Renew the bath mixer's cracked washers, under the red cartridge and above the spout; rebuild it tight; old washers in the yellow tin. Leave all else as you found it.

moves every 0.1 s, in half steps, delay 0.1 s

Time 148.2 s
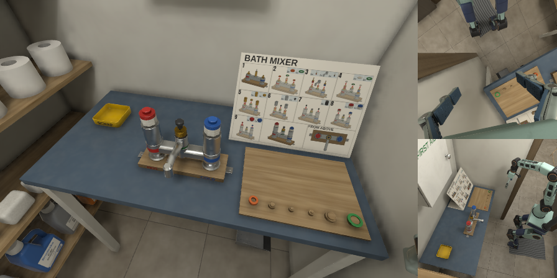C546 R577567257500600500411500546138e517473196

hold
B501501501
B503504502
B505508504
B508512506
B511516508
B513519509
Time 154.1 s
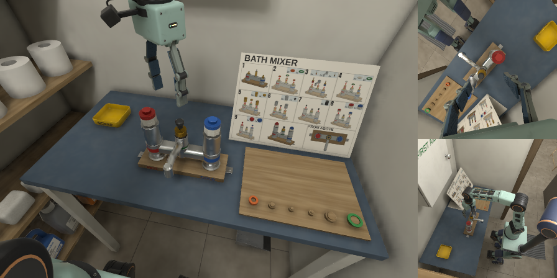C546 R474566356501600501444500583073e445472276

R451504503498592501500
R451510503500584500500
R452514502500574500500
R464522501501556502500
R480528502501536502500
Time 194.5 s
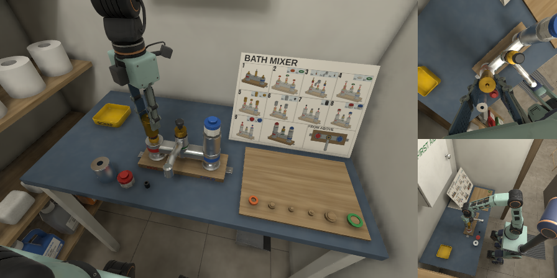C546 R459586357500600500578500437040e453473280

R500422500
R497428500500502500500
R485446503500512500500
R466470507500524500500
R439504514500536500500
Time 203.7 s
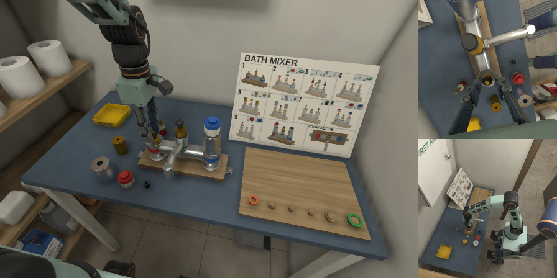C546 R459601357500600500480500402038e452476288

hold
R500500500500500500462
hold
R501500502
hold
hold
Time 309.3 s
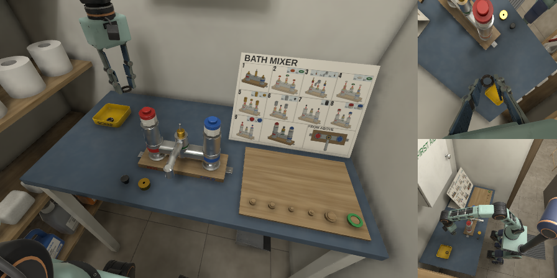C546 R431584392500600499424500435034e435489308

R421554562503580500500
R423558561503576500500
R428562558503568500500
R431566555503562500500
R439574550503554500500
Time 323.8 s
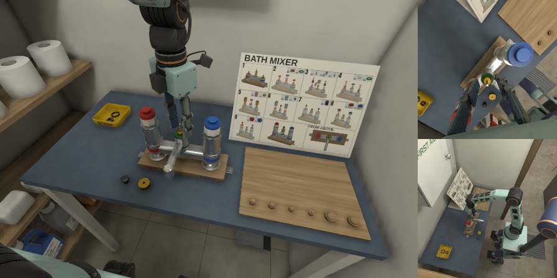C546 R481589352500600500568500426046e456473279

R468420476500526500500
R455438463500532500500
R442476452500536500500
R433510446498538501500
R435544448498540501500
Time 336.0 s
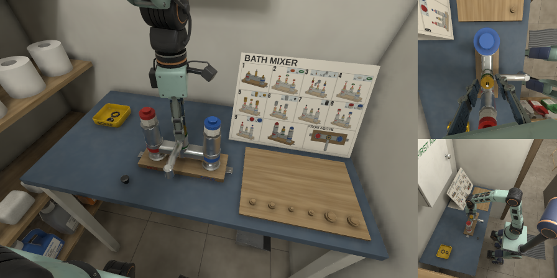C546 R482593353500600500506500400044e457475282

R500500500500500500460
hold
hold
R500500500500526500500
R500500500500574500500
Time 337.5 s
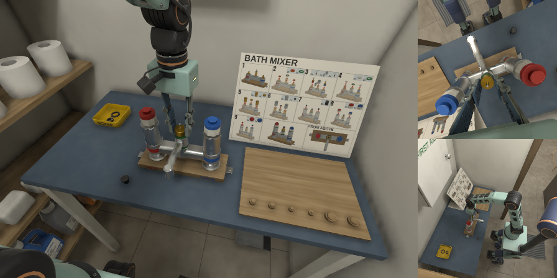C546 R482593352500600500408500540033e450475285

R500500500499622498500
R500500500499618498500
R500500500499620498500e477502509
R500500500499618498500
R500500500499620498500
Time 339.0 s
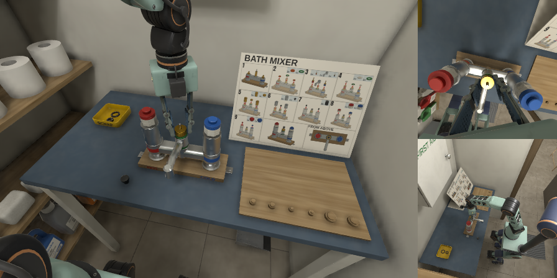C546 R482593352500600500593500537038e441477289

R500500500500394500500
R502500499500384500500
R502500499500380500500
R500498500500378500500
R500498500500382500500
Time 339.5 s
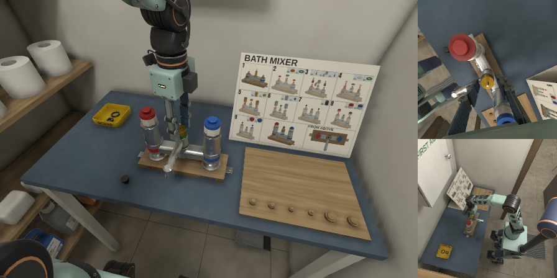C546 R482593352500600500518500598046e446476287

R500500500500382500500
R500502500498380501500
R500500500498382501500
R500500500500382500500
R500498500501380502500
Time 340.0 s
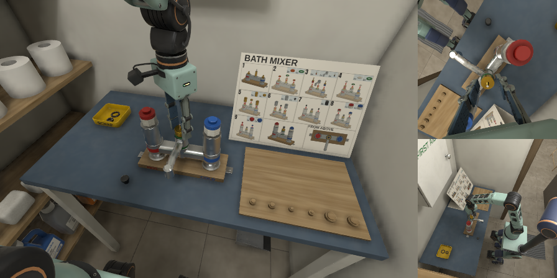C546 R482593352500600500420500560046e450475285

R500500500500380500500
R500500500500382500500
R498500501500378500500
R500500500498380501500
R500500500498380501500
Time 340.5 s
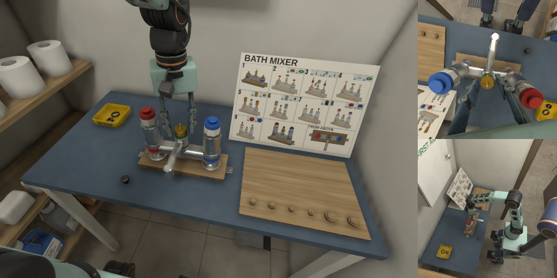C546 R482593352500600500412500453046e454475284

R500500500500382500500
R500500500500380500500
R500500500500380500500
R500500500500390500500
R500500500500428500500
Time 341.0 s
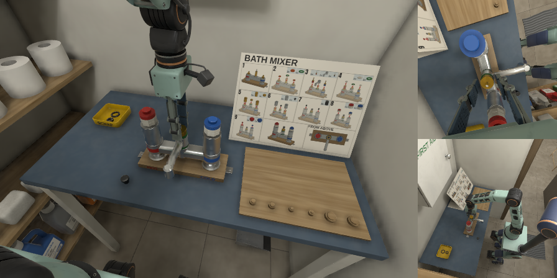C546 R482593353500600500502500400046e457475282

R500500500500476500500
hold
hold
R500500500500500500460
R500500500500500500460
R500500500500500500460
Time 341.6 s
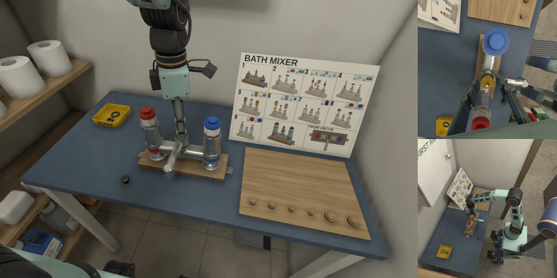C546 R482593352500600500523500403044e457475282

R500500500500500500461
hold
hold
R500500500500508500500
R500500500500550500500
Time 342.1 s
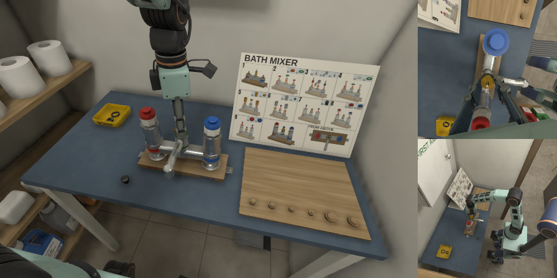C546 R482593353500600500522500403033e457475282

R500500500500596500500e485500506
R500500500500616500500
R500500500500620500500
R500500500500618500500
R500500500500618500500
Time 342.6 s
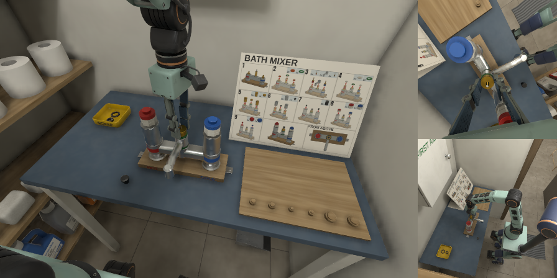C546 R482593353500600500436500423033e454475284

R500500500502620499500
R500500500502620499500
R500500500500620500500
R500500500499618498500
R500500500499620498500
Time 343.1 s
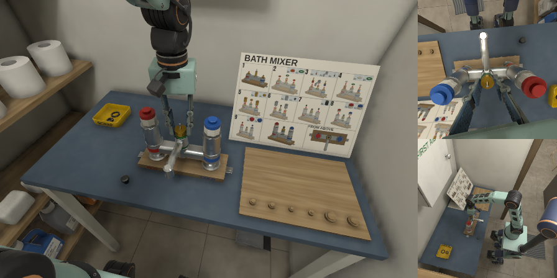C546 R482593352500600500403500524033e451475285

R500500500499620498500
R500500500499620498500e479502508
R500500500499618498500
R500502500499620498500
R500502500499620498500
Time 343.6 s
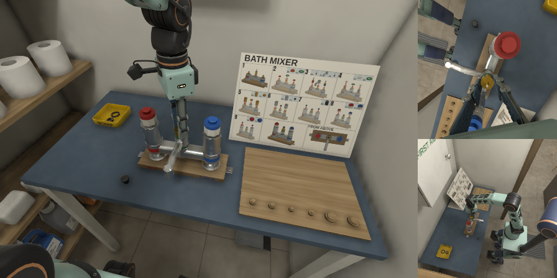C546 R482593352499600500479500598033e447476287

R500502500499622498500
R500502500499622498500
R500502500500620500500
R500502500498612501500
R500500500498570501500
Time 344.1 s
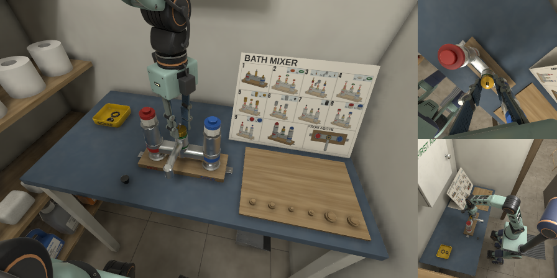C546 R482593352500600501579500561033e442477289

hold
R500500500500504500500
hold
hold
R500500500500480500513
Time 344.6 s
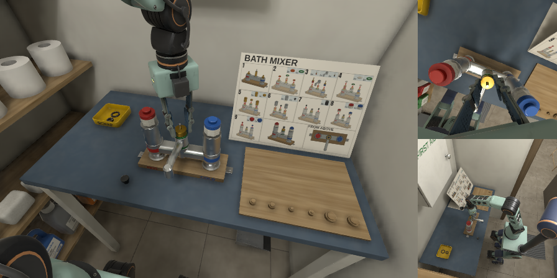C546 R482593352500600500590500544033e441477289

R500500500500454500500
R500500500500422500500
R500500500500396500500
R502500499500384500500
R500500500500382500500
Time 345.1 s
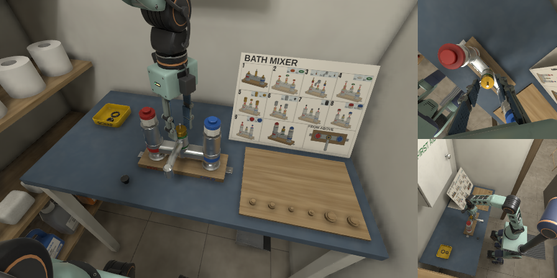C546 R482593352500600500545500589046e445476287

R500500500500380500500
R500500500500380500500
R500500500500378500500
R500500500500384500500
R500500500498380501500
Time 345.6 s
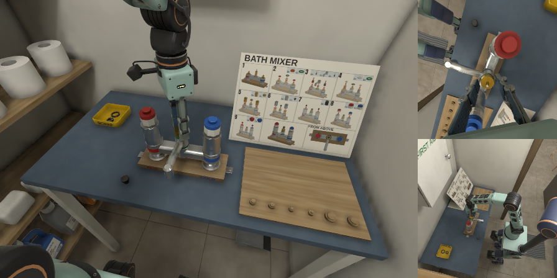C546 R482593352500600500439500579046e450475285

R500500500498378501500
R500500500500380500500
R500500500500382500500
R500500500500380500500
R500500500500380500500
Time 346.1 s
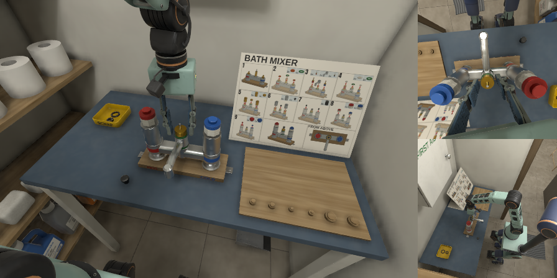C546 R482593352500600500402500480046e453475284

R499500498498380501500
R500500500498382501500
R500500503500380500500
R500500500500380500500
R499500498500380500500
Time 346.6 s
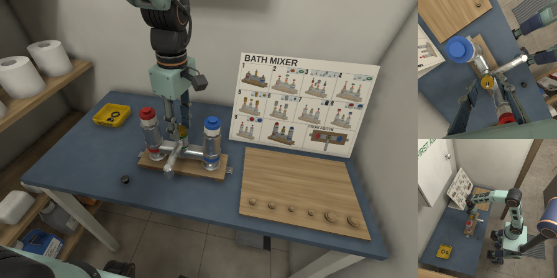C546 R482593353500600500475500403046e457475283

R500500500498386501500e504500499
R500500500500430500500
R500500500500476500500
R502500499
hold
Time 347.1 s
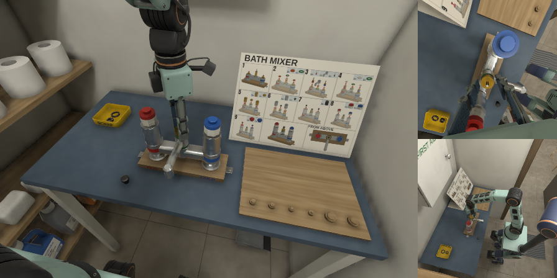C546 R482593352500600500540500408046e457475282

R500500500500500500460
R500500500500500500460
R500500500500500500460
R500500500500502500462
hold
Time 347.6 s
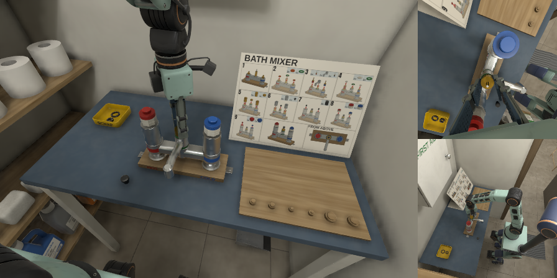C546 R482593353500600500539500408032e457475283

R500500500500500500500
R500500500500508500500
R500500500500548500500
R500500500500590500500
R500500500500610500500
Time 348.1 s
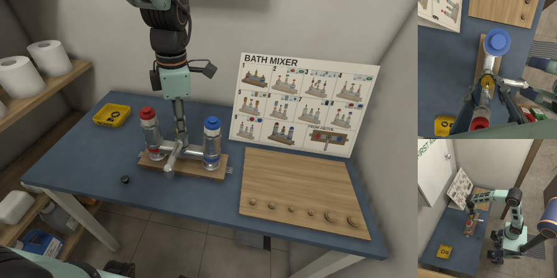C546 R482593353500600500506500400032e456475283

R500500500500616500500
R500500500502614499500
R500500500502614499500
R500500500502618499500
R500500500502618499500
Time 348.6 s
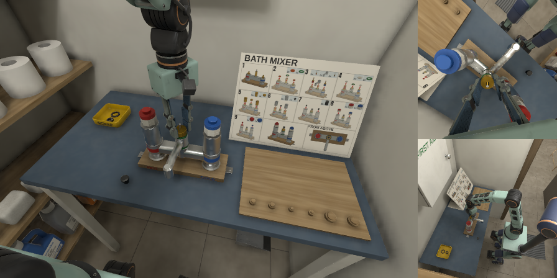C546 R482593353500600500414500449032e454475284

R500500500502614499500
R500500500500616497500
R500500500499614498500
R500500500499618498500
R500500500499616498500e480502507
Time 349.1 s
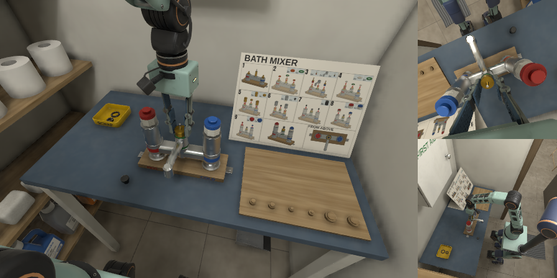C546 R482593352499600500414500552032e451475285

R500500500499614498500
R500500500499614498500
R500500500499616498500
R500500500499614498500
R500500500499616498500
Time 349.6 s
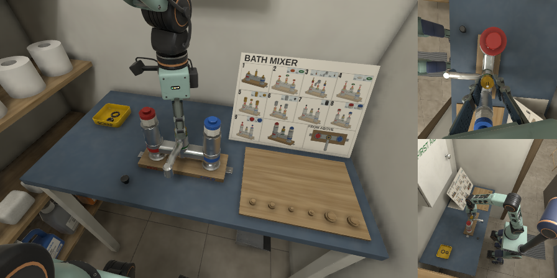C546 R482593352500600501505499600032e446476287

R500500500499616498500
R500500500497616500500e476506514
R500500500497614500500
R500500500498610501500
R500500500498568501500
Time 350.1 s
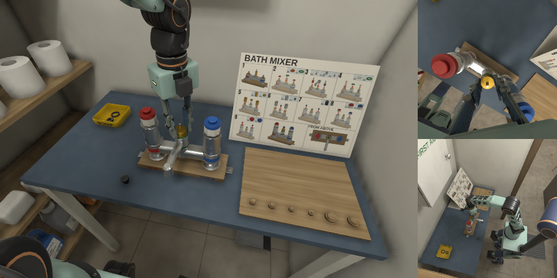C546 R482593352500600501590500544032e441477289

hold
hold
hold
R500500500500530500500
R499500498500558500500
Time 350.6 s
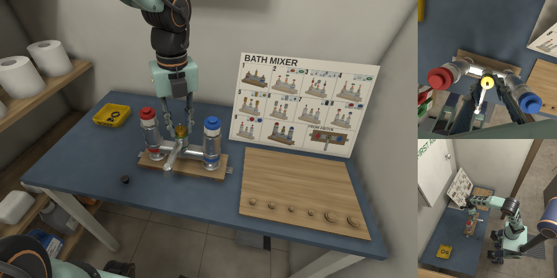C546 R482593352500600500596500528032e440477290

R500500500500568500500
R498500501500564500500
R500500500500542500500
hold
hold
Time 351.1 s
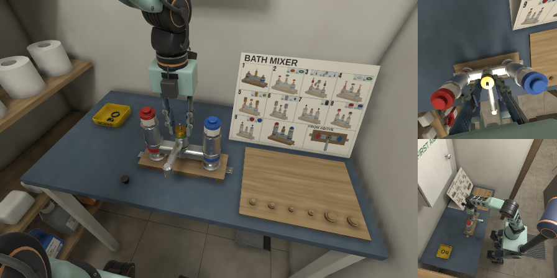C546 R482593352500600501599500486033e437478291

R500500500498502501511
hold
R500498500500500500500
R500494500
R500478500
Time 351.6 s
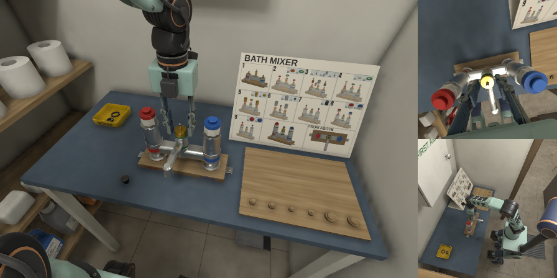C546 R482593352500600500599500486044e437478291

R497458500500498500500
R488432494500488500500
R474418487500474500500
R448430475500462500500
R427454465500454500500
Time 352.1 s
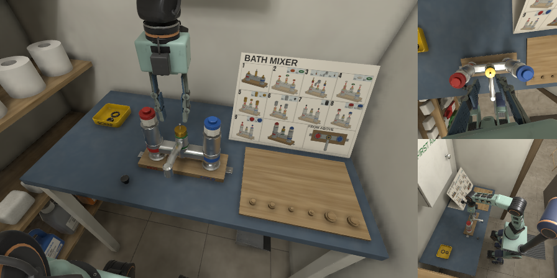C546 R476576350500600501600500503044e440472275

R414484460497444500500
R408510459497438500500
R412536461498436501500
R418554462498434501500
R429570469498434501500
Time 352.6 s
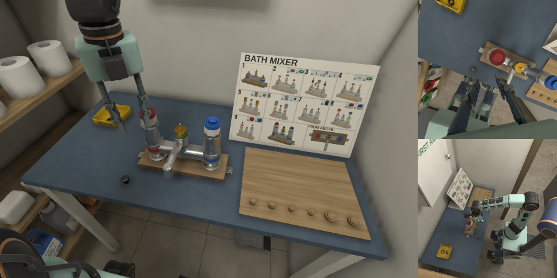C546 R452580339501600500582499557044e447469261

R440582474500434503500
R453590479500438503500
R464598484500440503500
R473600489501446502500
R483598493501454502500e443524572
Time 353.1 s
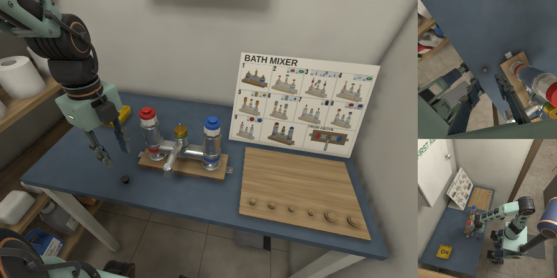C546 R440606334501600500538500593044e436472273

R493576497501468502500
R499556498501478502500
R500528500501488502500
hold
hold
